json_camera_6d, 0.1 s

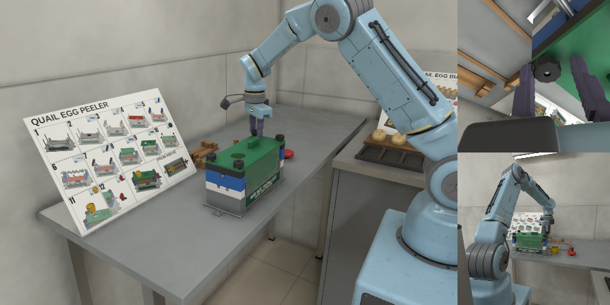R 78 -74 1033, 0 92 39, 40 35 -84, 36. Base. Camera 474, 0 -93 -38
{"arm": {"position": [0.078, -0.074, 1.033], "rotation": [0.916, -0.157, 0.369, 0.401, 0.354, -0.845], "gripper": 0.036}, "base": [0.000, 0.000, 0.000]}

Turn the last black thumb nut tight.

{"arm": {"position": [0.078, -0.074, 1.033], "rotation": [0.915, -0.158, 0.370, 0.403, 0.356, -0.843], "gripper": 0.040}, "base": [0.000, 0.000, 0.000]}
